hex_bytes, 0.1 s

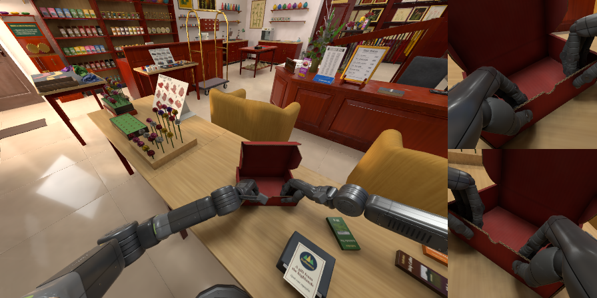R 235 538 337, -47 88 2, -24 -15 96, 0, tips 15 38 123, 17 51 125, 5 48 122, -13 47 121, -27 50 110. L 130 541 336, 46 89 2, -24 15 -96, 0, tips 16 -40 124, 21 -54 126, 4 -50 124, -12 -47 122, -27 -50 110. Base. Head 2 38. Camera 1399, 0 64 77, 100 0 0

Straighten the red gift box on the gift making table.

82280B8157C27EC87DFFF8008008007FF7EB7F38008008008008008007F080C8027E17C17F57C1818883FEE800800800800800800800800800800800800800800800800800800800800
